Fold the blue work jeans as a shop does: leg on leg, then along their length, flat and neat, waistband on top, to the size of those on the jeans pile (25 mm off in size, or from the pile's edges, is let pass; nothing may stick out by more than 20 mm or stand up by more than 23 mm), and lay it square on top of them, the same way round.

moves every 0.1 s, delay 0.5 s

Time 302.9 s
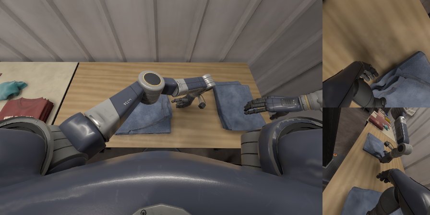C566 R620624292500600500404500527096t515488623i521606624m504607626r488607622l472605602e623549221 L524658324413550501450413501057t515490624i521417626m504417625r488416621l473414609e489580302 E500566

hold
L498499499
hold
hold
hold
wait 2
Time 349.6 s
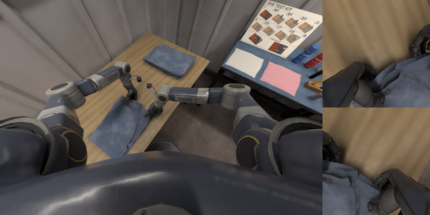C566 R479668311433554449532583546038t515520624i521573626m504572626r488573622l472572609e576597301 L447668333474553419468416455039t515481624i521427626m504427625r488427621l472425609e413590301 E500566

R501500501t500505500i500494500m500494500r500495500l500495500 L501499500500500501500t500495500i500507500m500506500r500504500l500505500
R502500501t500505500i500494500m500494500r500495500l500495500 L502499500t500495500i500508499m500506499r500504500l500505500
Rt500505500i500493500m500493500r500495500l501495500 L501499500t500495500i500508499m500507499r500504500l500505500
R502500500t500506500i500493499m500493499r500495500l501495500 L501499500t500495500i500507500m500506500r500504500l500505500
R501500500t500506500i500493499m500493499r500494500l500495500 L501500500t500494500i500506500m500506500r500504500l500505500
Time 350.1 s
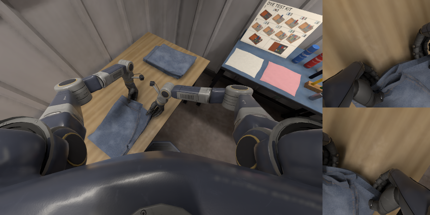C566 R480668312432552448531584544022t515526625i521564626m504563626r488565622l472564609e578597301 L448668334473551419469415457025t515475625i521436626m504434626r487433621l472433609e417590303 E500566

R501500500t500507499i500493499m500493499r500494500l500495500 L501500500t500494499i500507499m500506499r500504500l500505500
R501500500t500509499m500493499r500494500l500495500 Lt500493500i500507499m500507499r500504500l500505500
Rt500504499i500493499m500492499r500494500l500495500 Lt500493499i500506498m500507499r500505500l500505500
Ri500492498m500496498r500494500l500495500 Lt500493499m500507499r500505500l500505500
Rt500508498i500494498m501495497 Lt500496499m500508499r500505500l500505500
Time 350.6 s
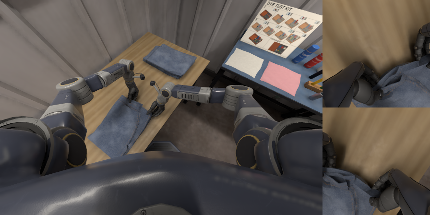C566 R481669313432552448531584544010t515530625i521556626m504555627r488556622l472556609e578597300 L449668335473551418470415457010t515469625i521446626m504441626r487439621l472441609e418590304 E500566

Rt501517496i499494498m501494497 Lt500495499m500506499r500506500l500504500
Rt502523494i498492497m501493497 Lt501487497i499504499m501504498r500507500
Rt502526492i498489495m501491496 Lt502480494i498507497m501505496
Ri499488495 Lt502476492i498510496m501507496
hold
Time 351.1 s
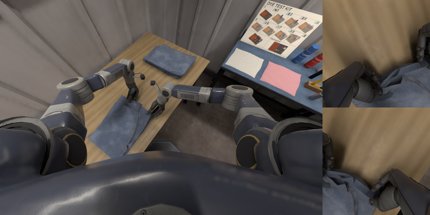C566 R481669313432552448531584544009t515528626i522552626m503552627r488548622l472549609e578597300 L449668335473551418470415457005t515468626i522450625m503447627r487446622l472448609e418590304 E500566

hold
hold
hold
hold
L501499498
hold
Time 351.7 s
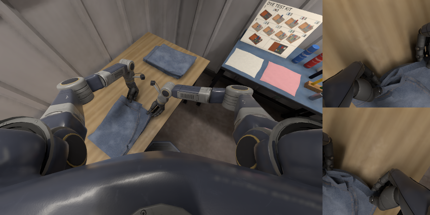C566 R481669313432552448531584544006t516532626i522553626m504553627r488547622l472549609e578597300 L449668335473551418470415457001t515464625i521449626m504448627r487452622l472451609e418590304 E500566

L501499498
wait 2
L501499500t502481493i499511496m500506497
L502499501501500499500t501493497i500499500m500496499r499491502l497491502
R501498499 L503498503t500514500i501479502m500479501r498473502l498475503
R501497499 L504498504501500499500t500528500i500466500m501469500r499468501l501467500
R501496499 L505497505502500499500t500529500i500474499m501476498r501474499l503474498e505495505
R501494499 L504497506503500499500t500516499i499485497m500486497r502488498
R500492499 L504498506503500498500i500495499m500495499r502494498l501494498
